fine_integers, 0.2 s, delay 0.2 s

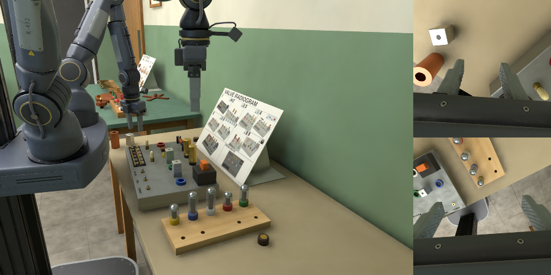R 421 -337 374, 0 1 -100, -21 -98 -1, 110. L 270 284 108, 4 3 -100, 69 -72 0, 50. Base. Camera 292 -1012 538, 21 91 -35, 97 -22 1
42074,-33745,37374,-31174,3384,35,11000,27037,28403,10803,-29028,-11623,-700,4980,0,0,0

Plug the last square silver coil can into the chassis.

42052,-33652,37408,-31189,3386,29,11000,23898,35611,9531,-28044,-14133,-16,4980,-12,24,1
